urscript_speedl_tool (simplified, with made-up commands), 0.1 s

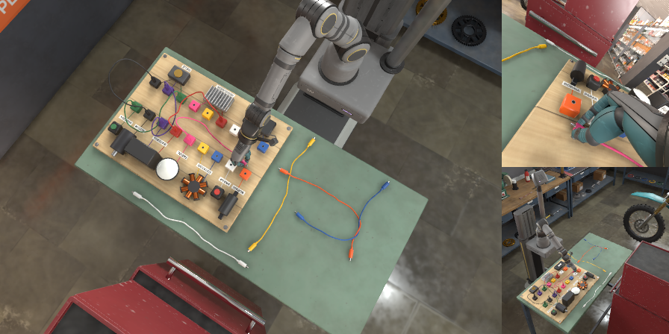R -21 1147 294, 14 98 -16, -76 0 -65, 3, tips 13 25 105, 14 44 105, 6 37 60. Base. Camera 1159, 0 97 24, 100 0 0

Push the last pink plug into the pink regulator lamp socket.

speedl(in_tool([0.000, 0.000, 0.000, 0.00, 0.00, 0.00]), a=5)
rq_move(255)
set_thumb([0.000, 0.000, 0.000])
set_index([0.000, 0.000, 0.000])
set_middle([0.000, 0.001, -0.022])
set_base([0.000, 0.000, 0.00])
